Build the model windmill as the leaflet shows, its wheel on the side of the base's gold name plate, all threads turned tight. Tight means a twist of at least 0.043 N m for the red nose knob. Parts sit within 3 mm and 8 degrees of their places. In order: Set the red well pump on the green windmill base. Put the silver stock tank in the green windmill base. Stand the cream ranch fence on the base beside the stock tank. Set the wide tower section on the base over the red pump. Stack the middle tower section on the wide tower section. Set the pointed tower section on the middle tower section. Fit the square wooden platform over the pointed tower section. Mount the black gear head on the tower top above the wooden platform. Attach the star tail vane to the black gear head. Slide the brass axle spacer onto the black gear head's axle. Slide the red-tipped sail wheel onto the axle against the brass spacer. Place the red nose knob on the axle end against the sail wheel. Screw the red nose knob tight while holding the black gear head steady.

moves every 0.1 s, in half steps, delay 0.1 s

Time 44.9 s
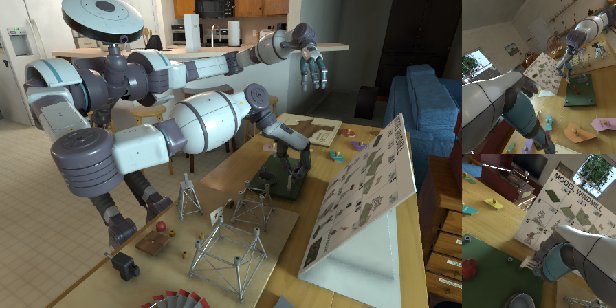C525 R547605430508600497588492453000t522547653i534565655m509567654e426564375 L581558525504596471487529595119t521514652i530370654m506370654e501550638

R500514500
R500512500
hold
hold
Rt501506498i499497498m500498499
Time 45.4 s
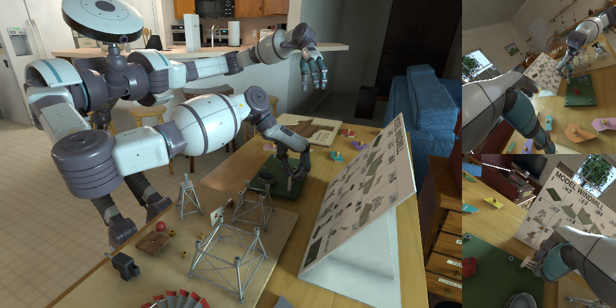C525 R547606430508600497588492453000t522547653i534565655m509567654e426565376 L581558525504596471487529595119t521514652i530370654m506370654e501550638

Rt500499500i500499500m500499500
Ri500501500m500501500
hold
Rt500499500i500501500m500501500
Ri500501500m500502500
Rt500495500i500506500m500506500
Rt500491500i500513500m500509500
Rt500491500m500509500
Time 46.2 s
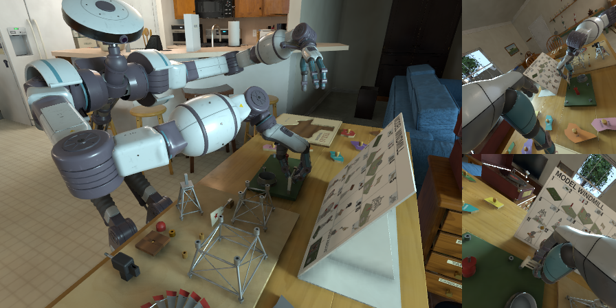C525 R547607430508600497588492453005t521544653i534568655m509570654e426565376 L581558525504596471487529595119t521514652i530370654m506370654e501550638

Rt500495500i500507500
Rt500499500
Rt500501500
hold
hold
R500488500t500497500i500503500m500503500
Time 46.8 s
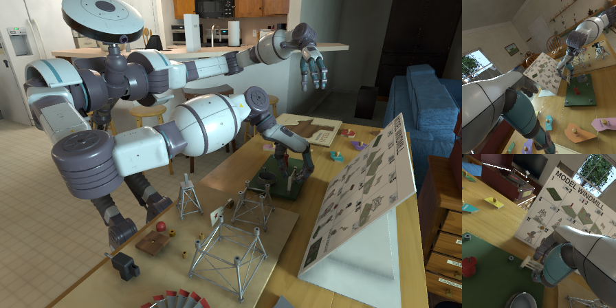C525 R547607430508600497588492453022t521537653i534579655m509579654e426565376 L581558525504596471487529595119t521514652i530370654m506370654e501550638

R499474498t500493500i500507500m500507500
R496460495t500490500i500510500m500510500e501472497
R493452490498500501500t500489500i500511500m500511500
R488444481t500489500i500511500m500511500
R482444473501500502500t500489500i500511500m500511500
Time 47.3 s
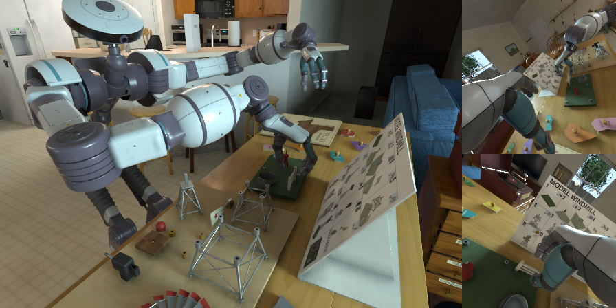C525 R546598428508600497588492453044t521526653i534590655m509591654e426561375 L581558525504596471487529595119t521514652i530370654m506370654e501550638

R473448459t500488500i499511500m500511500
R469456448501500502500t500488500i499511500m500511500e461474471
R463466440501500502500t500488500i500511500m500511500e453478468
R459476435502500504500t500488500i500511500m500511500e449488468
R455488432t500488500i500511500m500511500e441496465
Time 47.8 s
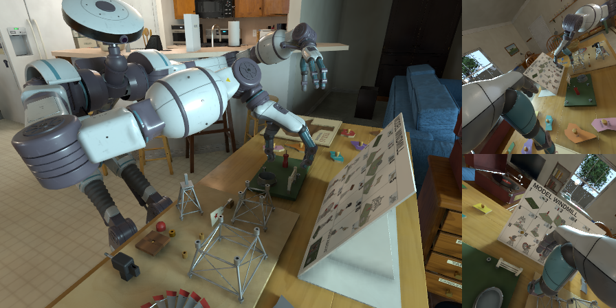C525 R538586416507600497588493453079t521508653i534608655m510608655e417554368 L581558525504596471487529595119t521514652i530370654m506370654e501550638

R455492432502502504500t500488500i500511500m499512500e445498469
R457494432t500489500i500511500m499512500e443500470
R457492432t500491500i500510500m500510500e442498473
R455494432502500504500m500506500e440498474
R455492432e441498476
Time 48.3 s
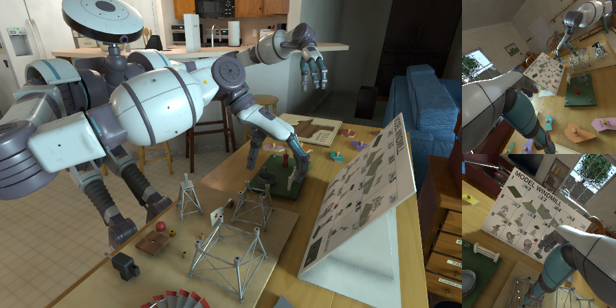C525 R526583398505600498588495452114t521491653i534625655m509625655e402554360 L582558525504596471487529595119t521514652i530370654m506370654e501550638

R455496432e442500477
R458494433499502503500e444498481
R458492433500502504500e447496484
R455492432e445498485
R455496432502500504500e441500484
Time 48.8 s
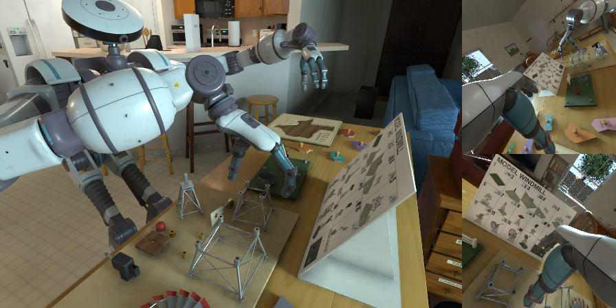C525 R514582380502600498587498451116t521490653i534627655m509626655e386553354 L581558525504596471487529595119t521514652i530370654m506370654e501550638

R457496432
R457502432
R458508433501502502500
R461516441
R467524449501500502500e458506494
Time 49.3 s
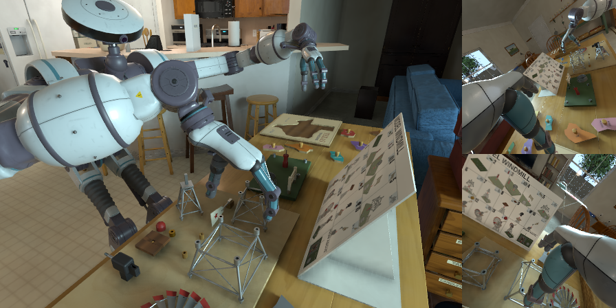C525 R504582363500600499587499451116t521490653i534627655m509626655e371555351 L581558525504596471487529595119t521514652i530370654m506370654e501550638

R477536462e465506496
R485538476501500502500
R493534490
R498524496
R499514498
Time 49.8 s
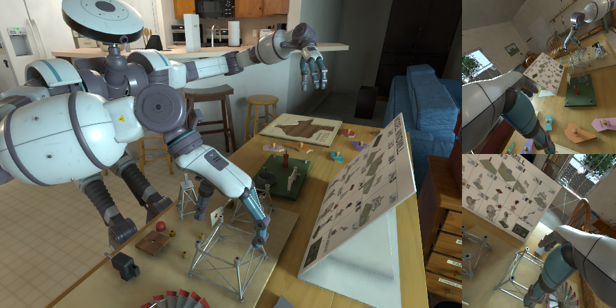C525 R498591355499600500587501451116t521490653i534627655m509626655e364557350 L581558525504596471487529595119t521514652i530370654m506370654e501550638

hold
hold
hold
R500514500t500504500i500497500m500497500
R500528500t500504501i500499500m500499500
R500534500t500507502i500498501m500497500
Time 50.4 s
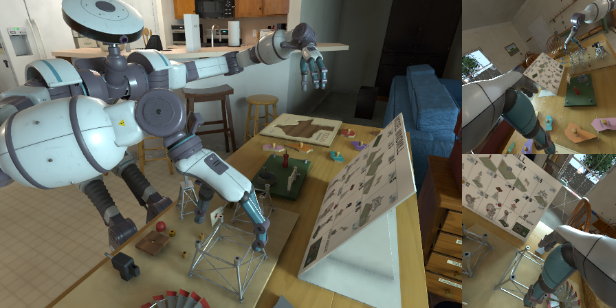C525 R498593354499600500587501451114t521491653i534626655m509626655e363559350 L581558525504596471487529595119t521514652i530370654m506370654e501550638

R502530499t500501500i500499500
R500528500t500502500m500499500
R500524500t500505500i500496500m500498500
R500514500t500510502i500498500m500495501
Rt500497500i501509498m500499500
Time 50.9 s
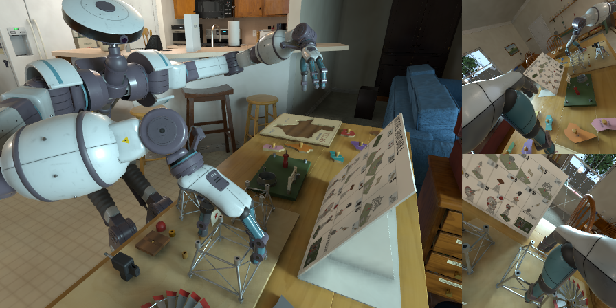C525 R498600354499600500587501451105t521496654i533619657m509623655e362562350 L581558525504596471487529595119t521514652i530370654m506370654e501550638

Rt500494499i501508498
Rt500499499i500509497m500500499
Rt500506500i500503499m500497500
Rt500499500i500503499m500498500
Rt500500499i501502498m500495500
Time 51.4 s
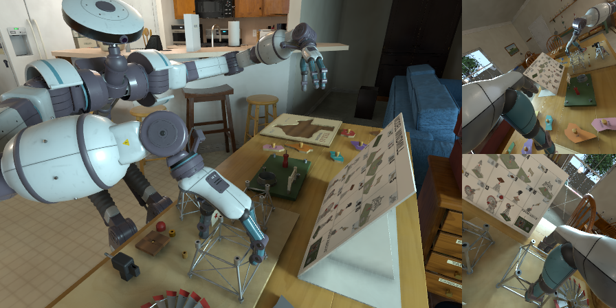C525 R498602354499600500587501451100t521500654i533621656m509620655e362563350 L581558525504596471487529595119t521514652i530370654m506370654e501550638

Rt500500499i501502498m500495500
Rt500501499i500503498
Rt500503500i500504498m500495500
Rt500504500i500505498m500495500
Rt500505500i501510497m500495500
